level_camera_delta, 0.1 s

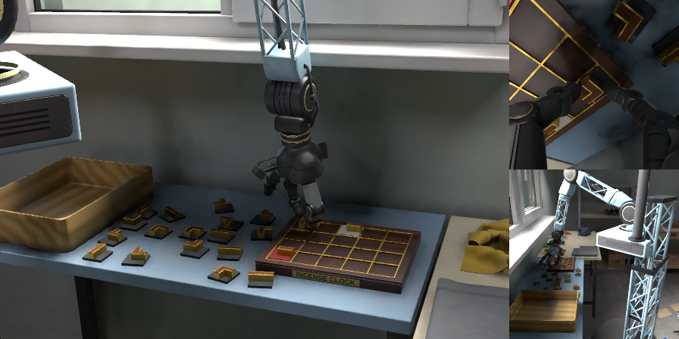R 88 571 1338, 10 98 17, -39 -12 91, 33, tips 0 -29 176, 30 120 160, 0 27 178, -30 120 160. Camera 624, -1 33 94, 100 3 0

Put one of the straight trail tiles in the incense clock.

R500500500500500500501t500500500i500504497m500500500r500504497
